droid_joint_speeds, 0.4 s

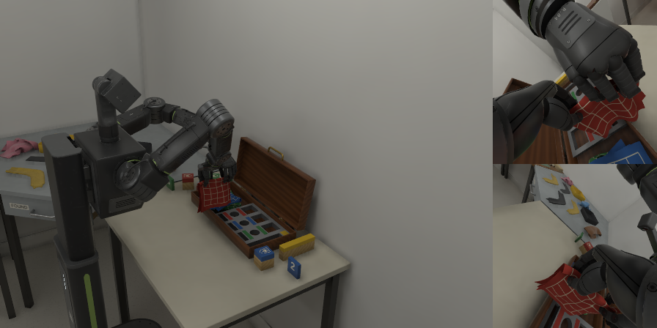R joints 135 17 -146 118 6 18 97, 406 -10 189, 0 0 -100, 0 100 0, 2, tips 13 36 102, 17 51 105, 4 50 104, -11 47 103, -24 49 92. L joints 98 29 -102 94 117 -49 -35, 495 -10 188, 0 0 -100, 0 100 0, 0, tips 14 -36 103, 17 -49 105, 3 -49 105, -11 -45 102, -23 -46 92. Torso joints 714. Base. Camera -367 -1466 1048, 50 75 -42, 84 -55 2

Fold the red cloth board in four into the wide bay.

[0.00, 0.00, 0.00, 0.00, 0.00, 0.00, 0.00, 1.00, 0.000, 0.000, 0.000, 0.000, 0.000, 0.000, 0.000, 0.000, 0.000, 0.000, 0.000, 0.000, 0.000, 0.000, 0.000, 0.00, 0.00, 0.00, 0.00, 0.00, 0.00, 0.00, 1.00, 0.000, 0.000, 0.000, 0.000, 0.000, 0.000, 0.000, 0.000, 0.000, 0.000, 0.000, 0.000, 0.000, 0.000, 0.000, 0.000, 0.000, 0.000, 0.000]
